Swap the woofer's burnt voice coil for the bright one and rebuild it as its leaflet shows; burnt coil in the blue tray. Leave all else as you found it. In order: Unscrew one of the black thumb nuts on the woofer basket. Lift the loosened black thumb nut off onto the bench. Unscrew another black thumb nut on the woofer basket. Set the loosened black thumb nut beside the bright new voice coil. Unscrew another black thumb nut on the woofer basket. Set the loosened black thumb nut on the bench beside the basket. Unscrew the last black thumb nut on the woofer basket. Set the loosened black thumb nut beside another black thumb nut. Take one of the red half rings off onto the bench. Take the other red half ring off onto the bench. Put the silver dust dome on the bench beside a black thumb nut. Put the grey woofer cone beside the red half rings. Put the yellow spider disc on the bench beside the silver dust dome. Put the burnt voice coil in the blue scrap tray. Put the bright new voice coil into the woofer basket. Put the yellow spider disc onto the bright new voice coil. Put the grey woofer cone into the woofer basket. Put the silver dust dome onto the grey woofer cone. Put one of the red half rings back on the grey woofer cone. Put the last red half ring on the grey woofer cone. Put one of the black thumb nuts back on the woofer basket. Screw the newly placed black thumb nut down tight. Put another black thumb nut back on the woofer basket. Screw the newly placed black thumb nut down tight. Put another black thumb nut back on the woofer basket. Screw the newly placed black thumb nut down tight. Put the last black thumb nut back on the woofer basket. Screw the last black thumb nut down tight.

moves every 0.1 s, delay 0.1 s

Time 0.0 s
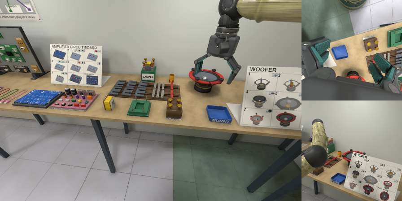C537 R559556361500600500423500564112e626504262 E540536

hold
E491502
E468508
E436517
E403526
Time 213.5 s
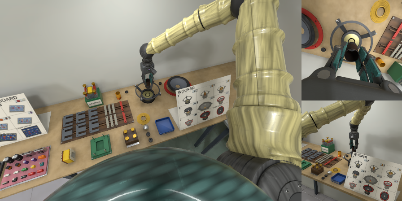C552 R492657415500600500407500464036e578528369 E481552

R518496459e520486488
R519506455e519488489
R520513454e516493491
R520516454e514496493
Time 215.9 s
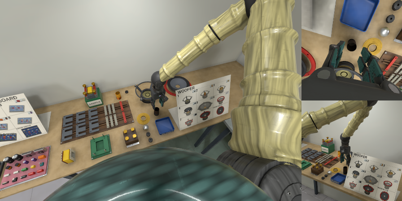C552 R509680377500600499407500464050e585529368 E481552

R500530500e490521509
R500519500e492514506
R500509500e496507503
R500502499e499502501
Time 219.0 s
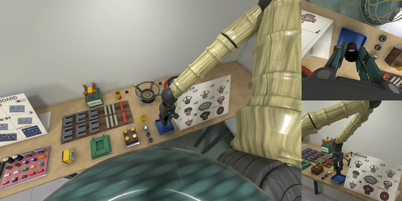C552 R522680350500600500407500464036e596529364 E481552

R501509502
R503519505
R502526505
R501528502
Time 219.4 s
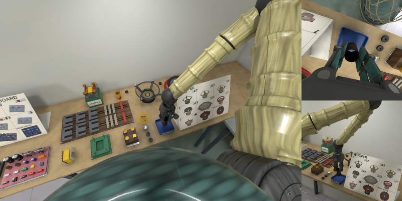C552 R523684351500600500407500464036e595531366 E481552

R500522500
R500513500
R500505499
hold
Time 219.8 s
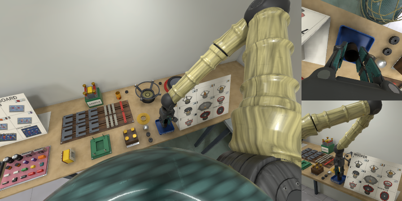C552 R523694351500600500407500464036e593540369 E481552

hold
hold
R499500500500500500514
hold
hold
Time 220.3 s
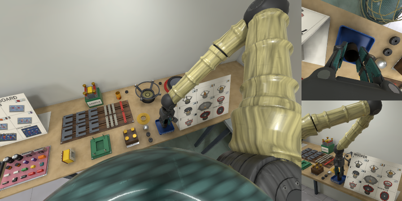C552 R523694351500600500407500464036e593540369 E481552

R500500499
R500494499
R500484500
R496472503e503478491
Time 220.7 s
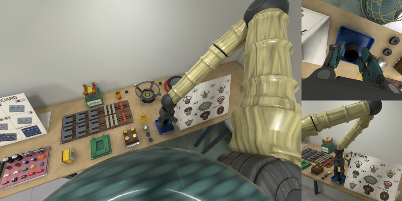C552 R523693351499600500407499464050e593539368 E481552

R490462507e500468489
R480460513e489466491
R469467521e477472497
R461478527e469483504
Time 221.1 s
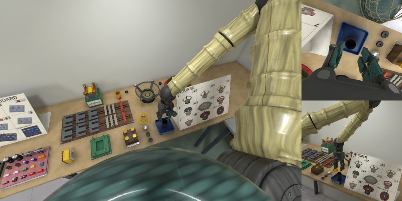C552 R518678355499600500407499464050e593527365 E481552

R457487531e466493508
R456494531e466503511
R456496531500500500500e467506511
R456497531e468508510
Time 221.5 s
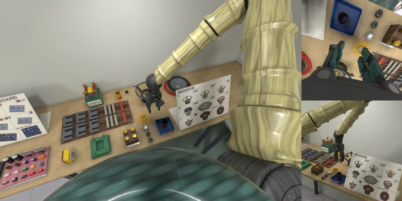C552 R500672367500600500407500464050e579523367 E481552

R456497532e469510509
R456497531e470511509
R456497531e469513509
R456498531e469513508
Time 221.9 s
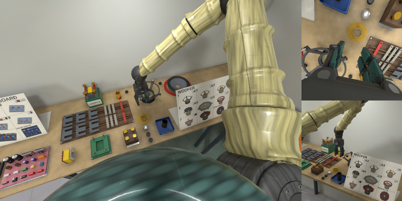C552 R478670383500600499407500464050e561528373 E481552

R457497532e469515507
R456497532e469515506
R456497531e468516505
R457498531e467517504
